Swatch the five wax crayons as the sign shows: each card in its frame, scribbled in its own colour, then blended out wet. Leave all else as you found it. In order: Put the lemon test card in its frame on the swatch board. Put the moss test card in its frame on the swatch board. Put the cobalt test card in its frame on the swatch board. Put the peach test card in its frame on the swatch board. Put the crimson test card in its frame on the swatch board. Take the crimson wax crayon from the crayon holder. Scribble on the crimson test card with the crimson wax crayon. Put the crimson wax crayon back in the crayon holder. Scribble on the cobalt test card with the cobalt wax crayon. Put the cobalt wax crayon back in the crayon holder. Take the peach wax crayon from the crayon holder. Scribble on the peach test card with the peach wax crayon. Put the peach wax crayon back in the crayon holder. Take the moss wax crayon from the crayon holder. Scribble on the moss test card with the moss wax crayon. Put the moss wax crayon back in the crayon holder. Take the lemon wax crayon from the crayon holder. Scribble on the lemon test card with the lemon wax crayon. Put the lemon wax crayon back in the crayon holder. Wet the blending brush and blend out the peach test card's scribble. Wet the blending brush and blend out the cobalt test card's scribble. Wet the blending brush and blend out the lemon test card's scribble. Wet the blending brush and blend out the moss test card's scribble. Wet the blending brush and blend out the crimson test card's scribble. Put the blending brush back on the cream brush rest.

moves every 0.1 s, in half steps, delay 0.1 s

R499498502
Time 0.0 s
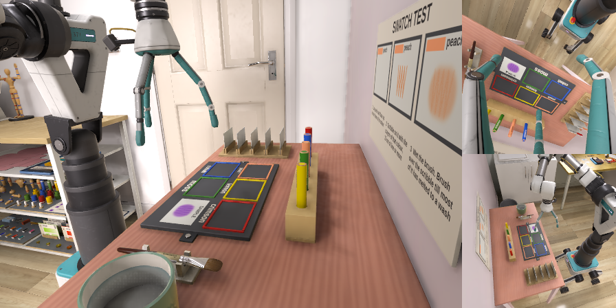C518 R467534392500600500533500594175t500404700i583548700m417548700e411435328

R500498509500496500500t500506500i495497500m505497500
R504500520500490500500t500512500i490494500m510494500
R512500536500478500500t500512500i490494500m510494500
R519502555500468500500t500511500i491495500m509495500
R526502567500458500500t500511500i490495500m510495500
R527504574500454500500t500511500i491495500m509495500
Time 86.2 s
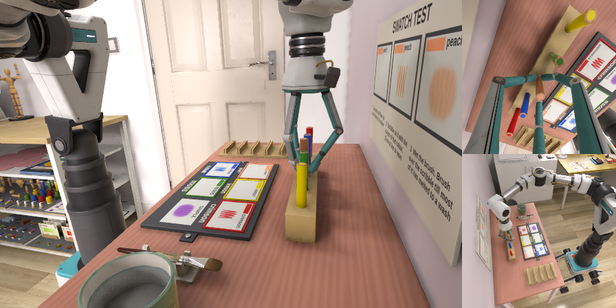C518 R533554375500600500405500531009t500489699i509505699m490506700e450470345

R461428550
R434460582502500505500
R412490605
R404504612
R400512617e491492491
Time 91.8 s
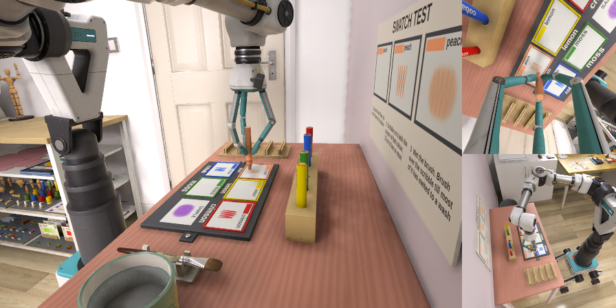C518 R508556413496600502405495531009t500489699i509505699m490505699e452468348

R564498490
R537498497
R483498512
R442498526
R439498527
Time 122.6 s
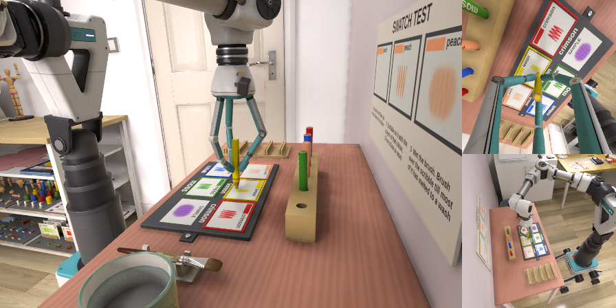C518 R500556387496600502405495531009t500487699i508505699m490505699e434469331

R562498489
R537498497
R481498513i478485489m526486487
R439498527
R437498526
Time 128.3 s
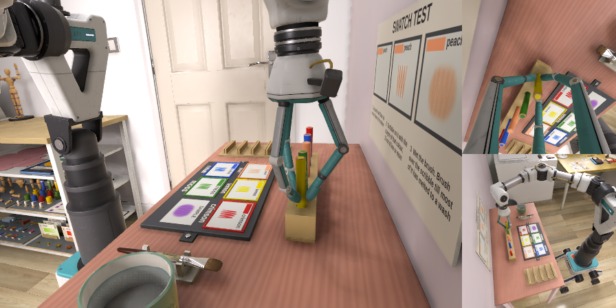C518 R524554347502600501405502531009t500488698i508505699m490505699e435472331

R498510504
hold
hold
R499498502
hold
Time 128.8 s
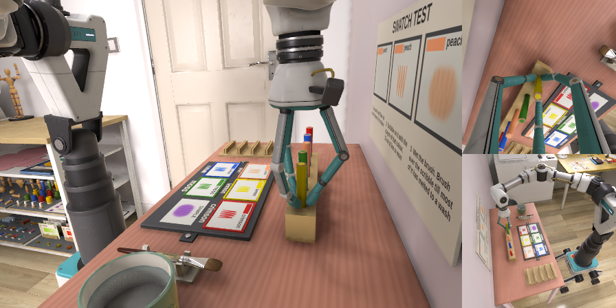C518 R524556347502600501405501531009t500488699i509505699m490505699e435473331

hold
Rt499513496i485491494m517489493
Rt500503499i496498499m504497499
Rt500499500i501500500m499500500
Rt500499500i501501500m499500500
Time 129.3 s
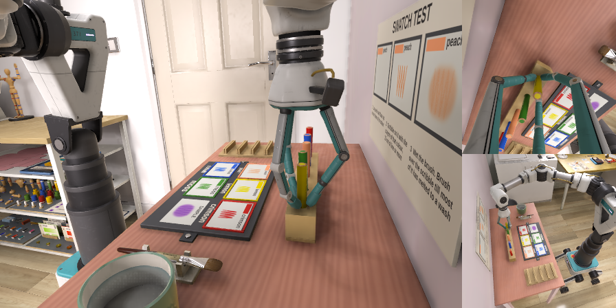C518 R524556347502600501405501531010t500487699i509505699m490505699e435473331

Rt500498500i502501500m499501500
Rm499501500
Rm499500499
Ri501500500m499500500
R498494504i503502500m498501500
R498482504499506502500
R498464504499514502500t500499500
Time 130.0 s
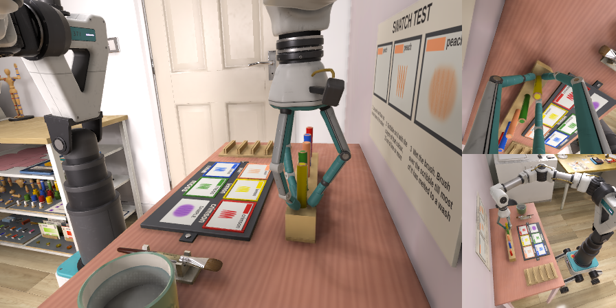C518 R524556347502600501405501531017t500484699i512507699m487507699e435473331

R498436504499528502500m499501500
R498414504499538502500
R495402502499546502500t500500501
R487412499499548502500
R468440492497550501500
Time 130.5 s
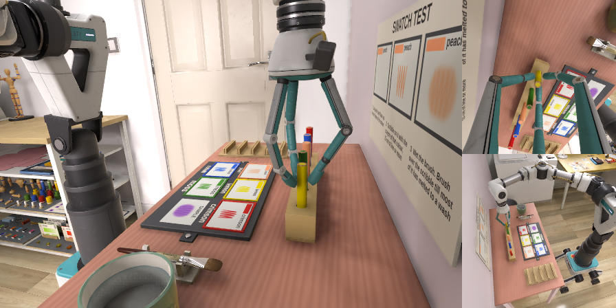C518 R524545347501600501412500548020t500483699i514508700m485508699e435468332

R449470486498550499500e456478471
R434492481500552500500e445492462
R429502478500552500500e440498459
R427506477502550501500e435506459
R429508478501550498500e434506461
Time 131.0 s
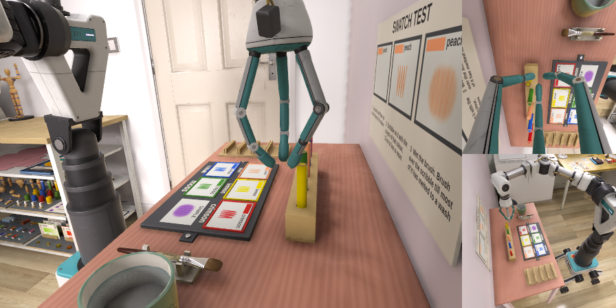C518 R515538344501600500434501575020t500483700i514508700m485508699e427464327

R427506477501550498500
R426508479501550498500
R427508477500550500500
R429508478500550500500
R426506479500550500500
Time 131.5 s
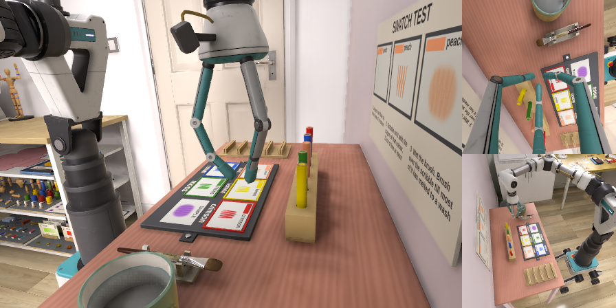C518 R501540339502600500463501593020t500483700i514508700m485508699e412464319

R426506479503552499500
R426508479503552499500
R427508477501550498500
R429508478500550500500
R428512480500550500500
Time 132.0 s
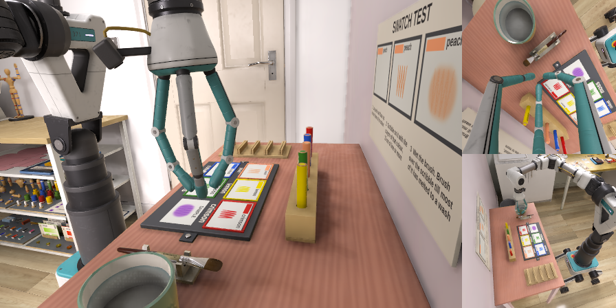C518 R487542335503600500497500600020t500483700i514508700m485508699e398467314

R431526482500548500500
R439542483500542500500
R457562489500528500500e463520494
R476572495500516500500e484520497
R489570499e498516499
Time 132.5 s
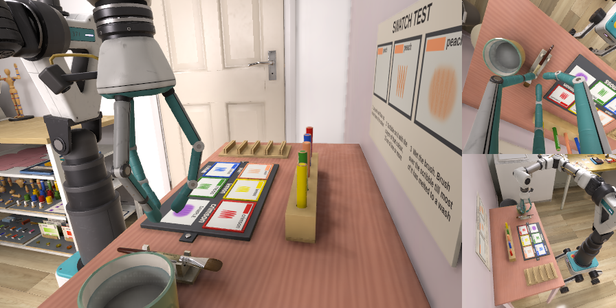C518 R474549331503600499527500596020t500483700i514508700m485508699e385470312

R497556503
R498532504
R498514504
R498504504500500500500
hold
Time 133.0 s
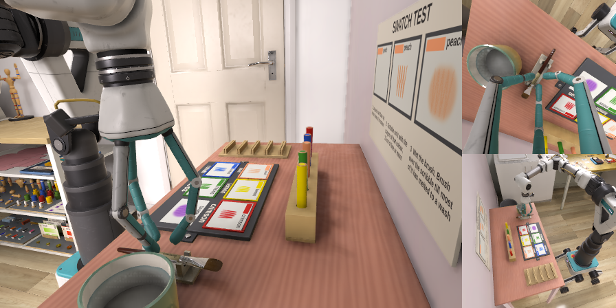C518 R473559331503600499530500595020t500483700i514508700m485508699e385472312

hold
R501506503500502500500
R501516503
R501524503
R499524502
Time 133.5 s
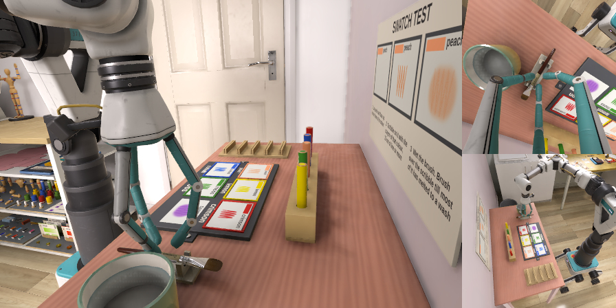C518 R473561331503600499531500595020t500483700i514508700m485508699e385472312

R499516502
R499508502
hold
hold
hold
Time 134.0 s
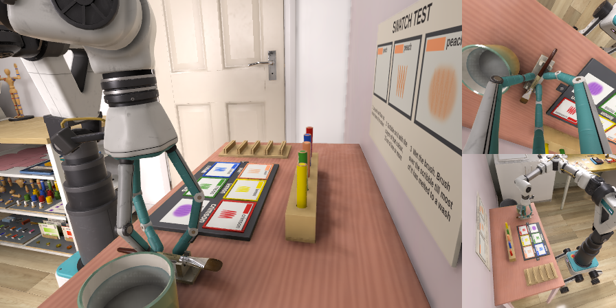C518 R473564331503600499531500595020t500483700i514508700m485508699e386473312

Rt500504500
hold
Rt500504500
Rt500505499
Rt500505499
Rt500505499
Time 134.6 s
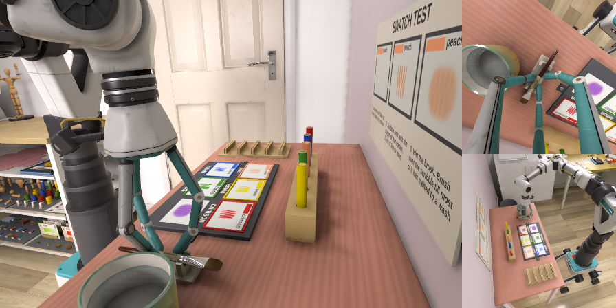C518 R473564331503600499531500595018t500488700i514509700m485509699e386473312

Rt500505499
Rt500506499
hold
R498498504t500507498
Rt500508497
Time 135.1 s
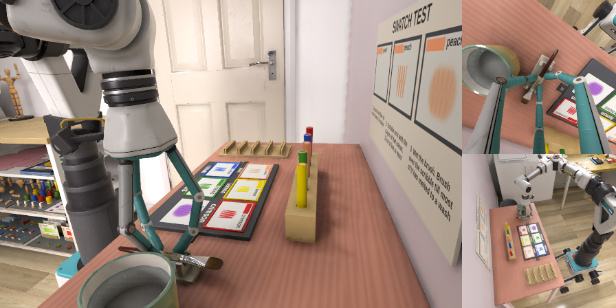C518 R473564330503600499531500595017t500490700i515510700m485510699e386473312

R498498504
hold
hold
R497496501
R496492498
R496480498
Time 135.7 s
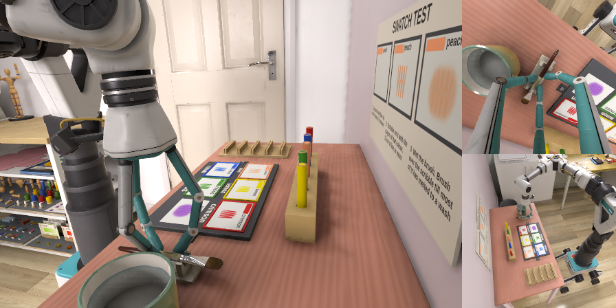C518 R473564330503600499531500595017t500491700i514510700m485511700e386473312

R498464499501500503500
R502442501503500512500
R506426501508500526500
R510418502510500535500
R510420502513500543500
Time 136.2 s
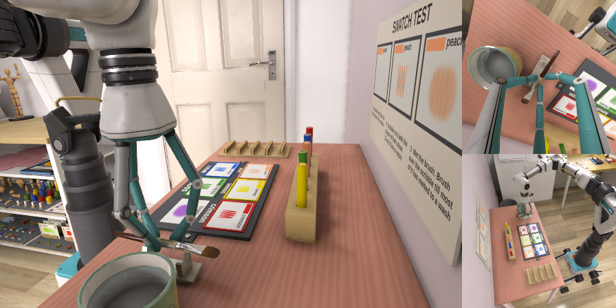C518 R473557330498600500531500595017t500492699i515511700m485511700e388472312

R504424500514500546500e598472525
R499428493514500546500e595472528
R484436477514500546500
R470448464513500543500
R464462459510500535500
